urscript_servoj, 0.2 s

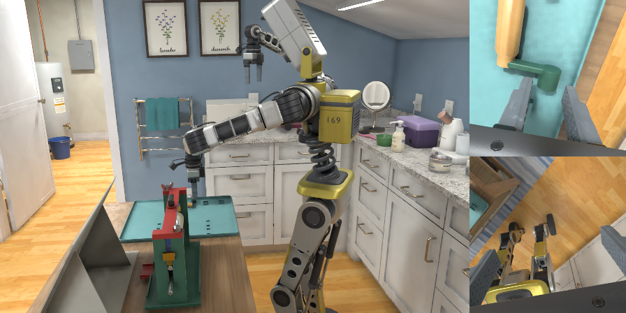R joints 125 50 -87 98 -62 115 -125, 380 -238 482, 0 0 -100, 0 -100 0, 110. L joints 68 25 -93 76 -107 74 -93, 485 123 43, 0 0 -100, 55 -84 0, 33. Torso joints 468. Base. Camera -360 1332 635, 46 -84 -28, -88 -47 -2
servoj([2.1740, 0.8773, -1.5145, 1.7139, -1.0788, 2.0099, -2.1817]) # right
rq_move(0) # right
servoj([1.1928, 0.4450, -1.6248, 1.3297, -1.8596, 1.2881, -1.6235]) # left
rq_move(178) # left
set_torso([0.468])
set_base([0.000, 0.000, 0.0000])

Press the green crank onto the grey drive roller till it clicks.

servoj([1.1631, 0.4283, -1.6353, 1.2899, -1.8748, 1.2542, -1.6362]) # left
rq_move(171) # left
